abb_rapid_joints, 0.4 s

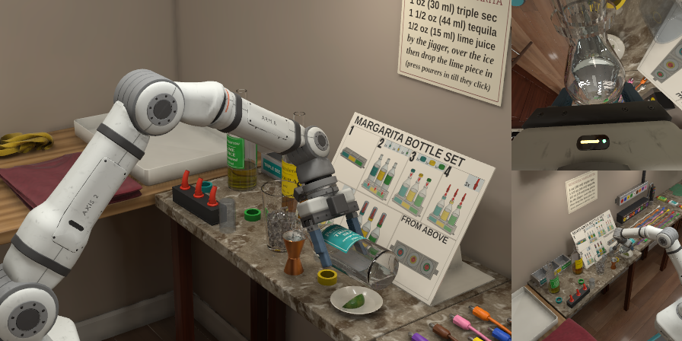R joints -13 36 84 -37 65 107, 676 17 111, 12 -54 -83, 97 23 0, 77. Torso joints 398. Base. Camera 23 -1228 865, 33 86 -38, 93 -36 0
MoveAbsJ [-13.1,35.7,84.4,-37.3,65.2,107.3], vmax, fine, tool0;
g_MoveTo 77.5;
Set_torso [397.7];
Set_base [0.0,0.0,0.0];

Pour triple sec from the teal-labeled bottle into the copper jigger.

MoveAbsJ [-10.9,35.8,84.8,-30.4,61.7,102.8], vmax, fine, tool0;
g_MoveTo 67.5;
